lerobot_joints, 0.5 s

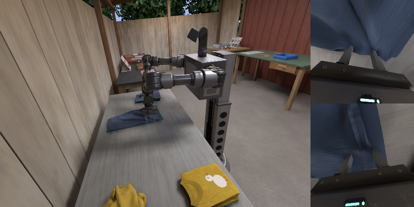R joints 97 19 -121 109 -61 -3 -4, 466 -154 17, 1 0 -100, 4 -100 0, 60. L joints 96 4 -119 96 -61 3 98, 490 58 17, 1 0 -100, -99 -13 -1, 54. Torso joints 701. Base. Camera 520 1069 680, -7 -89 -45, -99 13 -9
{"right_j1.pos": 97.4, "right_j2.pos": 18.5, "right_j3.pos": -120.9, "right_j4.pos": 109.4, "right_j5.pos": -60.9, "right_j6.pos": -2.8, "right_j7.pos": -4.0, "right_grip.pos": 55, "left_j1.pos": 96.3, "left_j2.pos": 4.4, "left_j3.pos": -118.8, "left_j4.pos": 96.1, "left_j5.pos": -61.1, "left_j6.pos": 2.7, "left_j7.pos": 98.1, "left_grip.pos": 49, "t1.pos": 700.9, "forward.pos": 0.0, "left.pos": 0.0, "turn_left.pos": 0.0}

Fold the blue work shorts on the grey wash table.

{"right_j1.pos": 100.2, "right_j2.pos": 19.1, "right_j3.pos": -118.6, "right_j4.pos": 111.3, "right_j5.pos": -63.5, "right_j6.pos": -0.1, "right_j7.pos": 2.9, "right_grip.pos": 57, "left_j1.pos": 96.0, "left_j2.pos": 4.3, "left_j3.pos": -119.0, "left_j4.pos": 96.1, "left_j5.pos": -61.1, "left_j6.pos": 2.4, "left_j7.pos": 98.1, "left_grip.pos": 49, "t1.pos": 700.7, "forward.pos": 0.0, "left.pos": 0.0, "turn_left.pos": 0.0}
